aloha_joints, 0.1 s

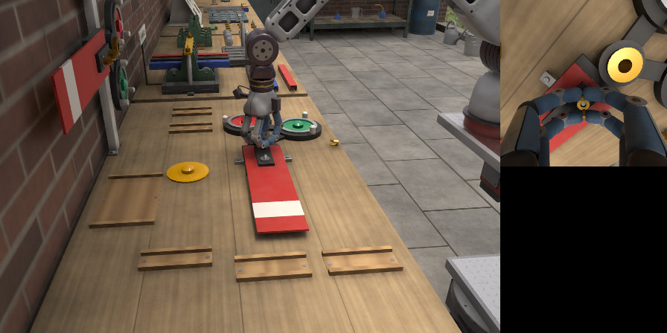R joints 2 45 91 0 44 131, 902 -17 38, -1 0 -100, -69 -73 0, 0, tips 18 -9 129, 18 7 130, -18 8 130, -18 -7 130. Torso joints 404. Base. Camera 1018 1017 522, -7 -88 -47, -100 9 -1
[0.030, 0.794, 1.581, 0.006, 0.774, 2.292, 0.00, 0.018, -0.009, 0.129, 0.018, 0.007, 0.130, -0.018, 0.008, 0.130, -0.018, -0.007, 0.130, 0.404, 0.000, 0.000, 0.000]

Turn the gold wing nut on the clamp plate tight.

[0.027, 0.794, 1.579, 0.004, 0.774, 2.828, 0.00, 0.018, -0.001, 0.125, 0.018, -0.006, 0.122, -0.018, -0.005, 0.122, -0.018, 0.005, 0.122, 0.404, 0.000, 0.000, 0.000]
